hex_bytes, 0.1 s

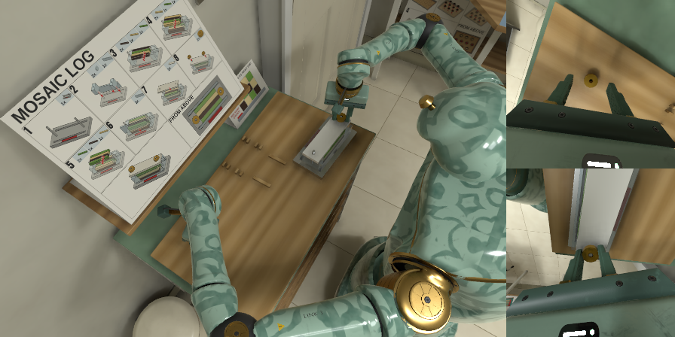R 199 863 649, 0 100 0, -97 0 22, 27. L -210 900 315, -21 98 5, 31 2 95, 62. Base. Camera 972, -6 87 49, 100 7 0

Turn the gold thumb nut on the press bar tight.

8008008008007FFA9ED7E8008008008008008006EE800800800
